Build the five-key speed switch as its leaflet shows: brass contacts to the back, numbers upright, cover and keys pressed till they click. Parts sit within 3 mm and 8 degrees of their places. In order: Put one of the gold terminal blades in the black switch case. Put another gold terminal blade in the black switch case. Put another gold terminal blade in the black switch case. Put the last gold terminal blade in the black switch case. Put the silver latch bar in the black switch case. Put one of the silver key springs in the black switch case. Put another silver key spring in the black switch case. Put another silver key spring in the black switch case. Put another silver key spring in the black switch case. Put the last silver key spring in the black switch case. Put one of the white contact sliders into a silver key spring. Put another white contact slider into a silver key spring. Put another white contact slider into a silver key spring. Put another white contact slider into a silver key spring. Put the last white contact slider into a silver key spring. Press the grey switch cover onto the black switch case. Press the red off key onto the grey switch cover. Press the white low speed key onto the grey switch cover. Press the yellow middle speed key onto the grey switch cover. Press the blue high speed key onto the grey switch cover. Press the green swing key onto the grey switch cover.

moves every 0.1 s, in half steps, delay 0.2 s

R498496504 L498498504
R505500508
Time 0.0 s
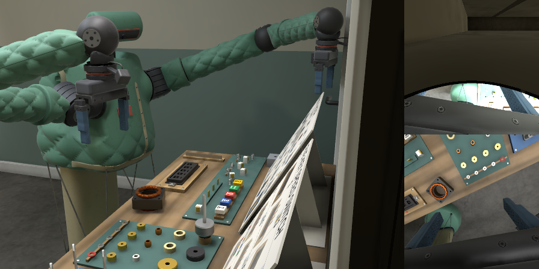C517 R443566474500600500448500414110e324548492 L596563587500600500448500415110e564526709

R513508511500498500460e519498492
R532520521500496500460e531492489
R551534532500494500460e541480489
R566542543500492500460e551464490
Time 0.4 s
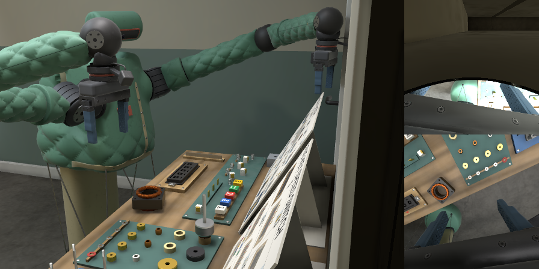C517 R446568475500600500449500414079e325548491 L596563587500600500448500414110e564526709

R574552550500492500470e561454491
R576554550500492500500e567454490
R578556552500490498500e576454492 L498496502
R578554552500490498500
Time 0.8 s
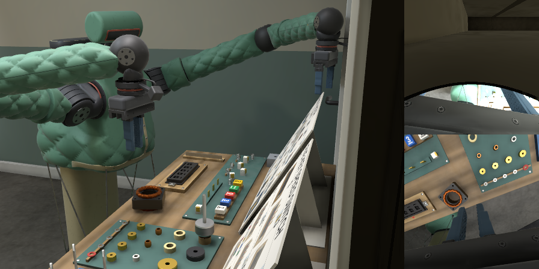C517 R460578483499600500454500411020e333543489 L596563587500600500448500415110e564526709

R578554550500490498500
R578554550500490498500
R578554550500490498500e594470494
R578554550500492498500e600470498
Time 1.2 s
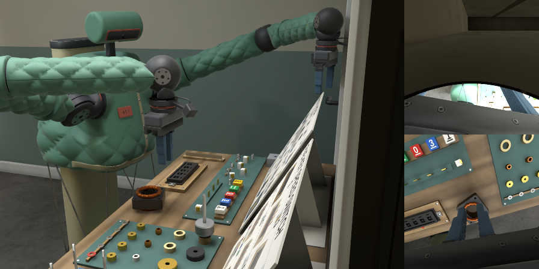C517 R477590493499600500460500408020e348535488 L596563587500600500448500415110e564526709

R578554550500492498500e606476499
R572556548500492498500e600502494
R562558541500492498500e587536485
R538552525e561558481
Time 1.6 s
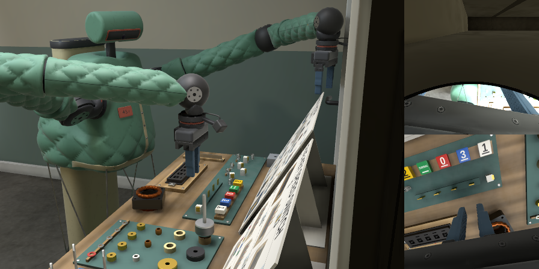C517 R493603503499600500466500406020e366529487 L596563587500600500448500415110e564526709

R517540511e537548485
R504522504e521528492
hold
R498496504500498500500
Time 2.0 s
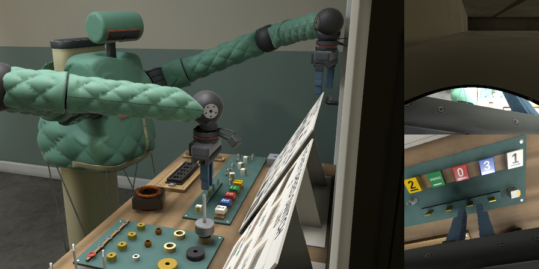C517 R500613507500600500468500405020e377537484 L596563586500600500448500415110e564526708

R500496504
R500498502
R502502502
R502506504
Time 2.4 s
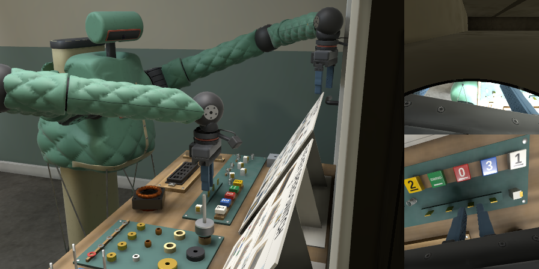C517 R500614507500600500469500405020e377538484 L596563587500600500448500414110e564526709

R504512506
R502516504
R500516502
hold
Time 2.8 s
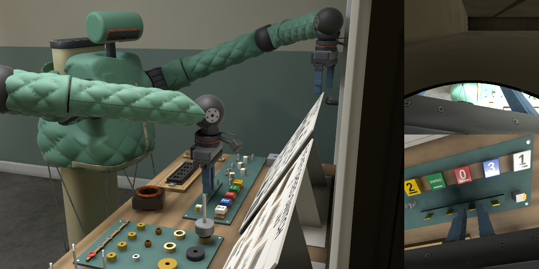C517 R501615507500600500469500405020e378538484 L596563587500600500448500415110e564526709

R498500502
R498496504500500500489
hold
R500496502
hold
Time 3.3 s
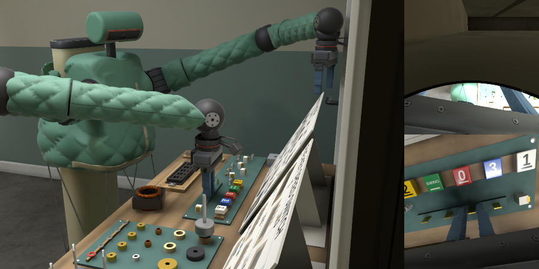C517 R501618508500600500469500405020e379539484 L596563587500600500448500415110e564526709

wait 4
R498494504
R498494506
hold
hold
R498482506
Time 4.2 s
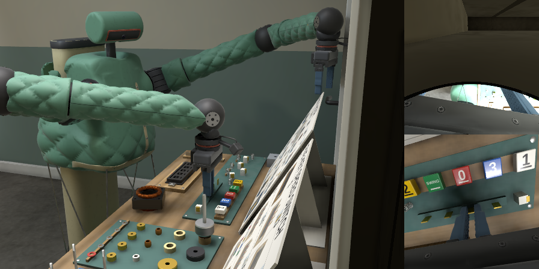C517 R501618507500600500469500405011e379539484 L596563587500600500448500415110e564526709

R498470506
R499452510e510482505
R497446516
R489452535
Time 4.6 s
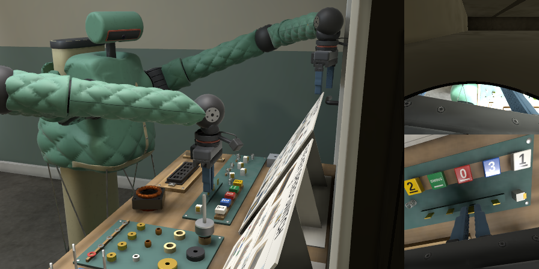C517 R501614508500600500469500405012e378538484 L596563587500600500448500415110e564526709

R480468556
R474484580
R472492595e514484505
R468496605e519480507
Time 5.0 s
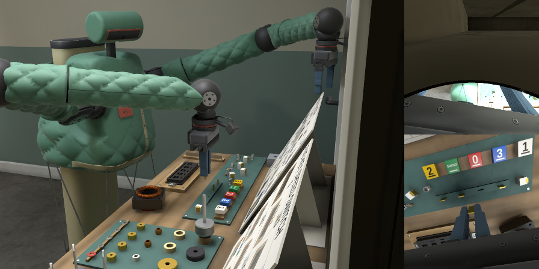C517 R498606516500600500469500405011e377535485 L596563587500600500448500414110e564526709

R468496605e523482506
R466498605500500500500e527486506
R468500601e531484508
R475508584
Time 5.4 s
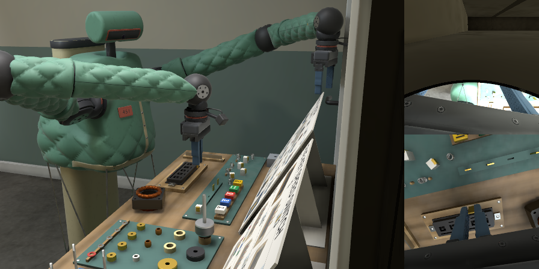C517 R492606537500600500469500405011e378531486 L596563587500600500448500414110e564526709

R481518564
R489524537
R495522516
R498512504
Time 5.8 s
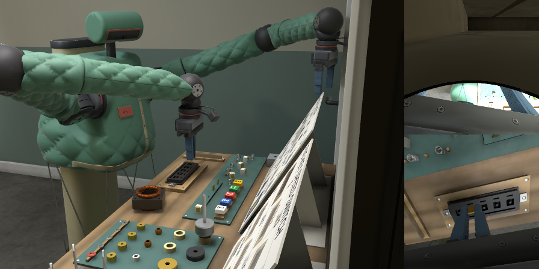C517 R487609553500600500469500405011e382528487 L596563587500600500448500415110e564526708

R498504502
hold
hold
R500498500494500502500
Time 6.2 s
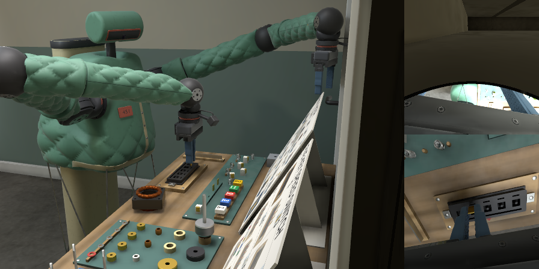C517 R487612554500600500469500405011e383529487 L596563587500600500448500415110e564526708

R500502498488500505500
R500502500490500505500
R500502502
R498500504
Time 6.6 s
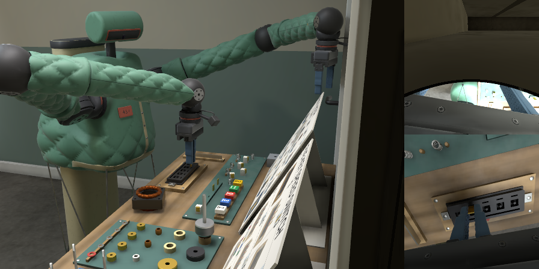C517 R487612553498600495469495405011e386528488 L596563587500600500448500415110e564526709

R497500506e514498503
R497502506506500498500e502506498
R498504502512500497500
R500510500
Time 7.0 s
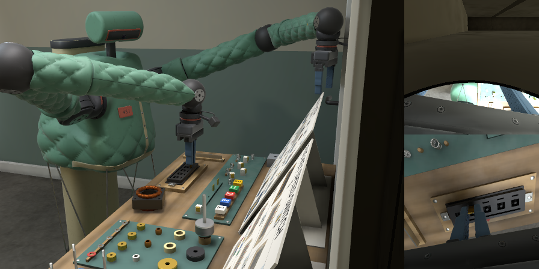C517 R487613553497600495469494405011e387527488 L596563587500600500448500415110e564526708

R500514500
hold
hold
hold
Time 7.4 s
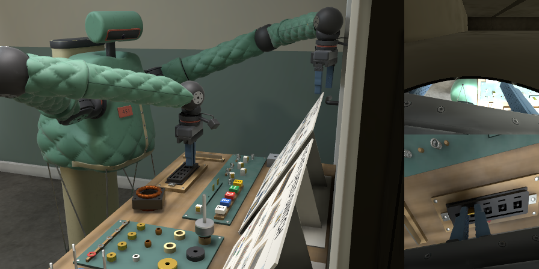C517 R487614553499600500469500405012e385529487 L596563587500600500448500415110e564526708

R498506502
hold
R498500502
R498494502
R498492502494500500500
R498492502488500503500
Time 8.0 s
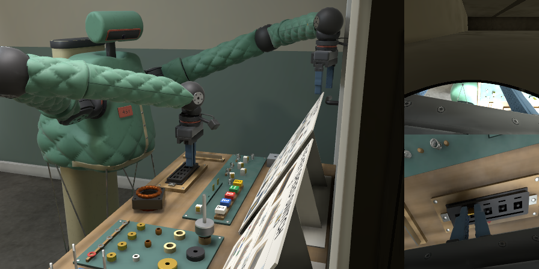C517 R487614553499600500469500405011e385530487 L596563587500600500448500415110e564526708

R498496502490500503500
R498500502
R500500502
R502498504
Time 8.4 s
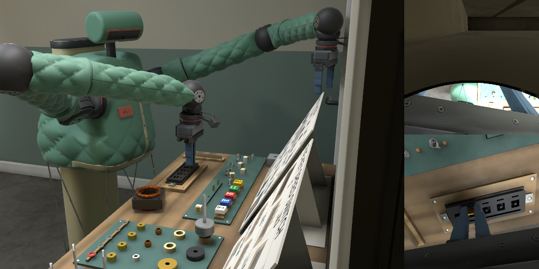C517 R487614553497600495469494405011e387528488 L596563587500600500448500415110e564526709

R504498506
R504498506
R500500504506500498500
R496504502512500495500
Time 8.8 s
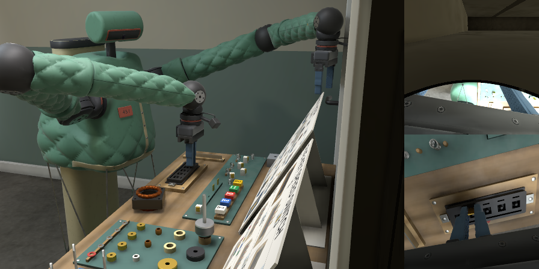C517 R487614553497600495469494405011e388528488 L596563587500600500448500415110e564526708

R494508500
R494514500
hold
R498510500500500502500
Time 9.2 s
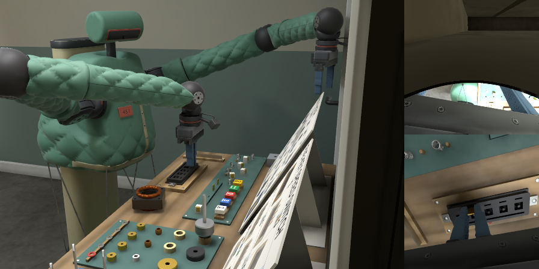C517 R488614553500600500469500405012e385530487 L596563587500600500448500414110e564526709

hold
hold
R498500502e512496503
R498494502500500500500e510496503
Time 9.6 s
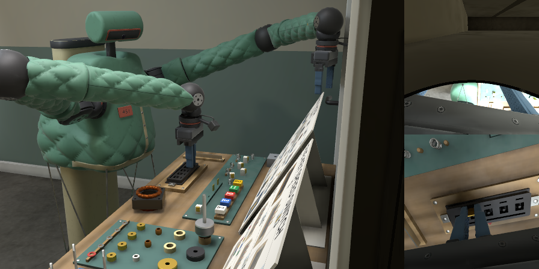C517 R487615553499600500469500405012e385531486 L596563587500600500448500415110e564526708

R500492502506500500500e502506498
R500494502512500497500e494516495
hold
R498500504
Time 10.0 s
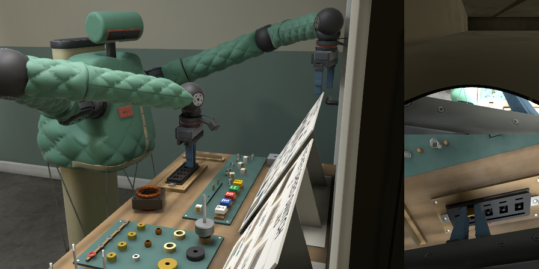C517 R487615553499600502469502405011e384531486 L596563587500600500448500415110e564526708

R498500504
R496500502
R494498500
R494498498
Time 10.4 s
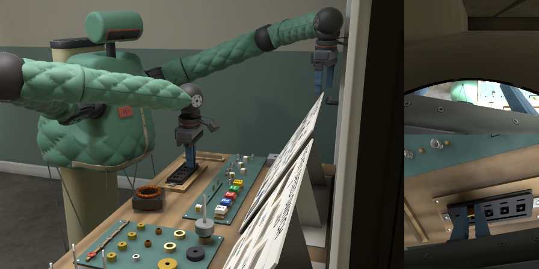C517 R487615553500600506469506405011e382532486 L596563587500600500448500415110e564526709

R498500500494500502500
R500504504488500503500
R502510504490500503500
R500510504
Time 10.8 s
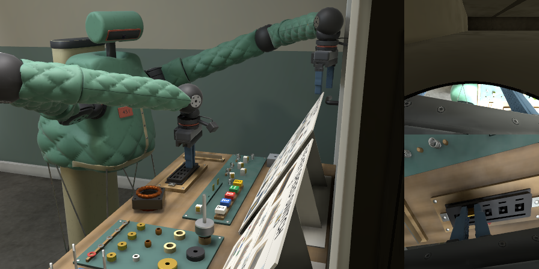C517 R487615553500600505469505405011e382532486 L596563587500600500448500414110e564526709

R500506502
hold
hold
hold
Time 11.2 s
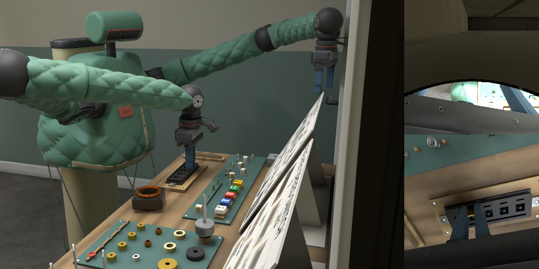C517 R487616553499600500469500405011e385531486 L596563587500600500448500415110e564526708

R500496502
R500486504
R498484504506500500500
R498488506512500497500
hold
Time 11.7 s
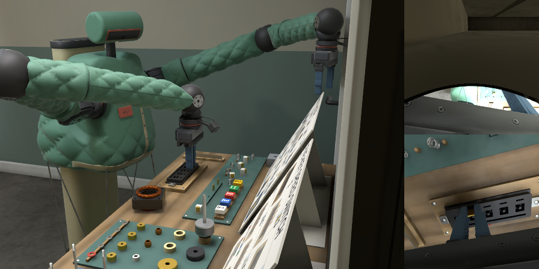C517 R487616553499600500469500405011e385531487 L596563587500600500448500415110e564526708

R498500504504500498500
R500500502
R502500498 L500498504
R502498498
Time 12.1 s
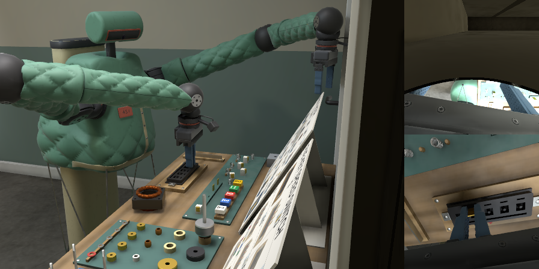C517 R487615554500600506469506405011e382533486 L596563587500600500448500415110e564526709

R502498498498500500500
R500500500492500501500
R500504502488500503500
R500510504490500503500e533486507
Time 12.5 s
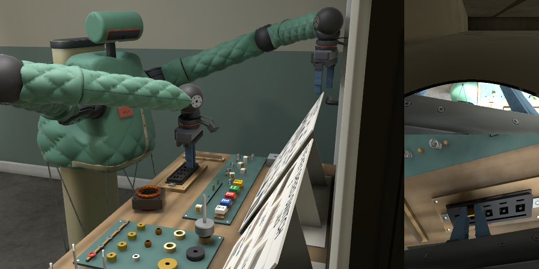C517 R487615553500600506469506405011e382533485 L596563587500600500448500415110e564526709

R500512504
R498506504
hold
hold
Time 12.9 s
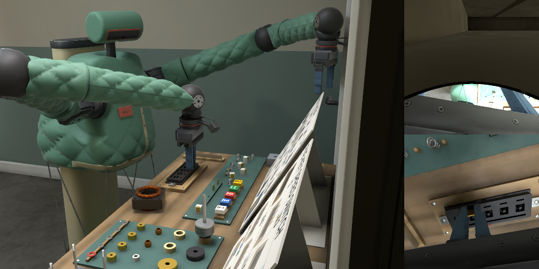C517 R487616553499600500469500405011e385530487 L596563587500600500448500415110e564526708

hold
R498496504
R498486502
R500484500494500502500
R500488500488500505500
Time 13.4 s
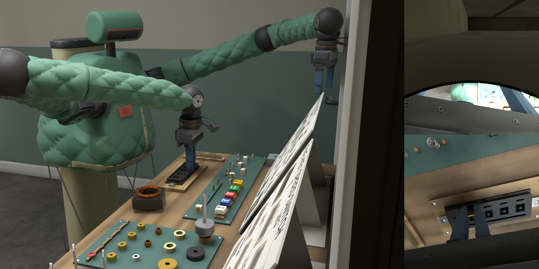C517 R487616553499600500469500405011e385531487 L596563587500600500448500415110e564526708

R500496502490500503500
hold
R498500504
R497500506
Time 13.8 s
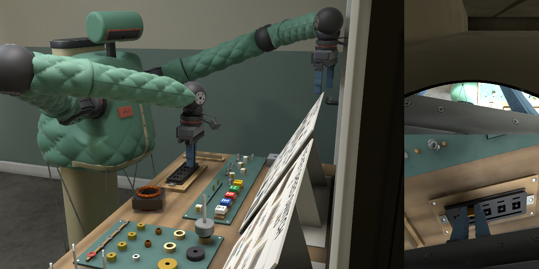C517 R487615553497600495469494405011e387528488 L596563587500600500448500415110e564526709

R497498508
R497498508
R498500506506500500500
R498504502512500497500
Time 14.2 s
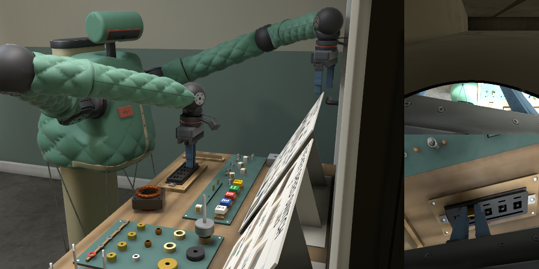C517 R487615553497600495469494405011e388528488 L596563587500600500448500415110e564526709

R500510500510500497500
R500514502
hold
R500506502
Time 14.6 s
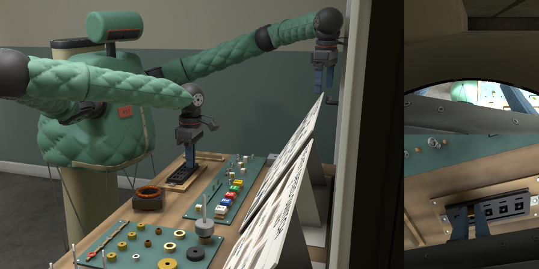C517 R487616553499600500469499405011e385531486 L596563587500600500448500414110e564526709

hold
hold
R500496502e512496503
R500486502e510490505
